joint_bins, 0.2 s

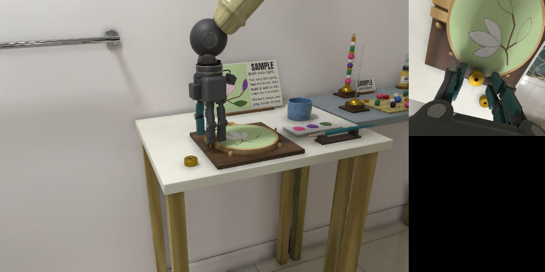R joints 127 16 29 100 131 44 159, 760 -113 55, 0 0 -100, -92 39 0, 52. Torso joints 590. Base. Camera 234 450 351, 65 -66 -37, -72 -69 -3

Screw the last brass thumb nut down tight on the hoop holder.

129 131 134 128 125 135 111 118 128 128 128 128
